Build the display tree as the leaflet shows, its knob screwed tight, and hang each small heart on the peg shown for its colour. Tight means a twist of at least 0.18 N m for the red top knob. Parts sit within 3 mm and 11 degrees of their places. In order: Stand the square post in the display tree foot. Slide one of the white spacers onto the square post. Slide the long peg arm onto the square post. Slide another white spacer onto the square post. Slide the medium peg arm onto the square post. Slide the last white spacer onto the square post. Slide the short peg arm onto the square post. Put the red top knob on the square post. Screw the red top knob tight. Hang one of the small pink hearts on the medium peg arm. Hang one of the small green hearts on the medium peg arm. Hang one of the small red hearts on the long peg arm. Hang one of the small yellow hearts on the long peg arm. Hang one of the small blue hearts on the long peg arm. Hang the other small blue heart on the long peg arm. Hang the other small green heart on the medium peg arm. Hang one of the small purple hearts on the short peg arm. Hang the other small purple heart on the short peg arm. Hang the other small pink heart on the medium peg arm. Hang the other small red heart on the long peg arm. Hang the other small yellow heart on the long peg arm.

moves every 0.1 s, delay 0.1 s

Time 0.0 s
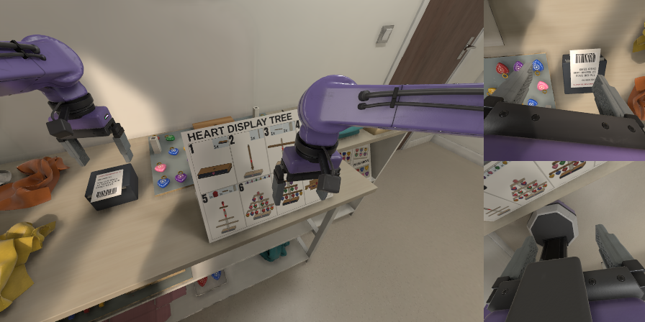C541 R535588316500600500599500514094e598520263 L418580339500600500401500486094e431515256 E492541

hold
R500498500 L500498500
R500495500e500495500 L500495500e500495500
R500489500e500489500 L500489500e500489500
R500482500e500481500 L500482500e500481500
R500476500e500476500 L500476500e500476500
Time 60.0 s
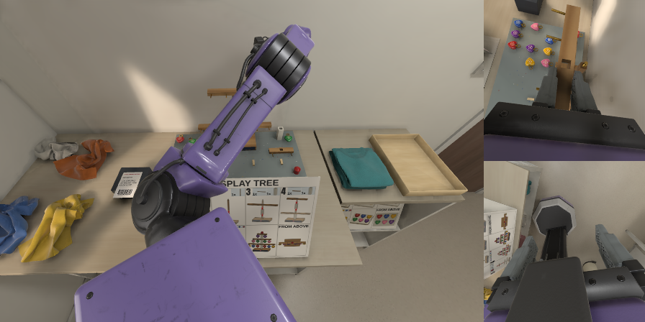C552 R597584237500600500554500416094e575516157 L505597409430571497496500600025e517544333 E557552

L487502525
L490505518
L494509510
L498512504
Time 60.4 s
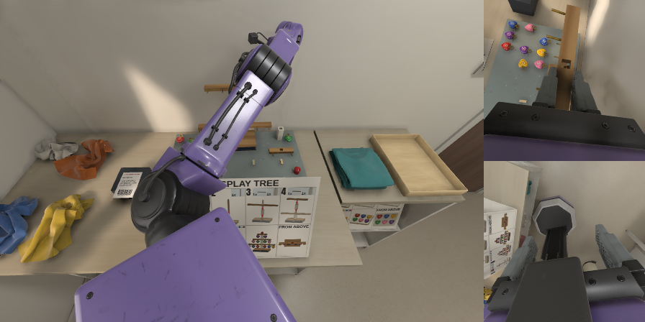C552 R597584236500600500554500416094e575516156 L501598416430571496495501600025e512551340 E557552

L500514501
L501515500
L500515500
L500511500
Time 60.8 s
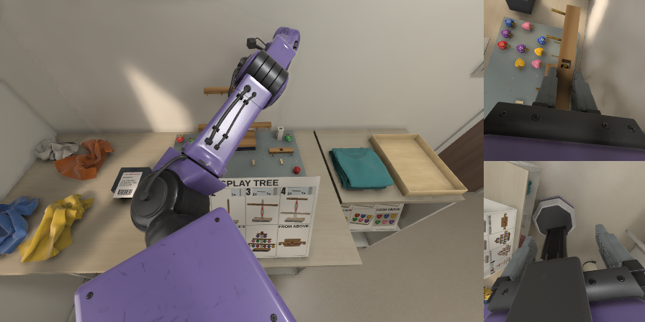C552 R597584237500600500554500416094e575516157 L500603418430571496495501600025e513553341 E557552

hold
hold
hold
L500513499
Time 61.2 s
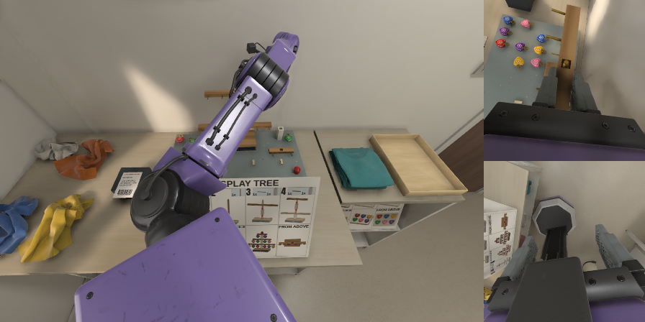C552 R597584237500600500554500416094e575516157 L500605418430571496495501600025e513554341 E557552

L500528500
L500540500
L500543500
L500539500
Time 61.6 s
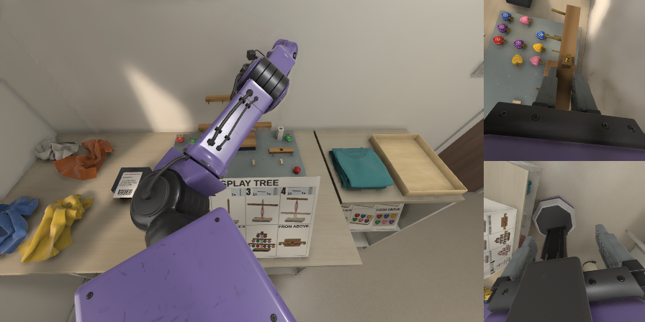C552 R597584237500600500554500416094e575516157 L500614418430571496495501600025e514558342 E557552

L500533499
L500525499
L500519500
L500511500
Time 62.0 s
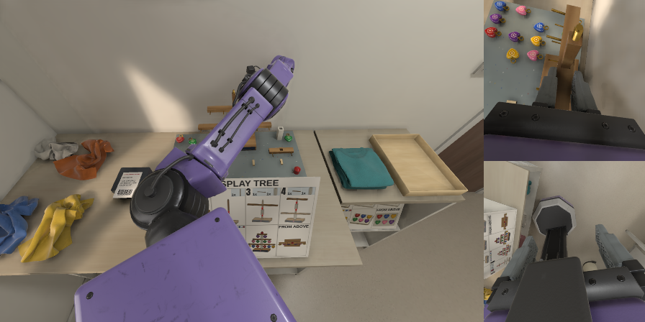C552 R597584237500600500554500416094e575516157 L500625417430571496495501600025e514564343 E557552

hold
hold
hold
hold
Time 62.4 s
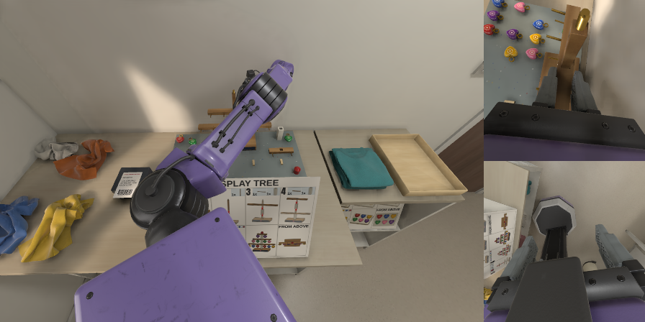C552 R597584237500600500554500416094e575516157 L500627418429571496495500600025e514564343 E557552

hold
L500502500499500500514
hold
hold
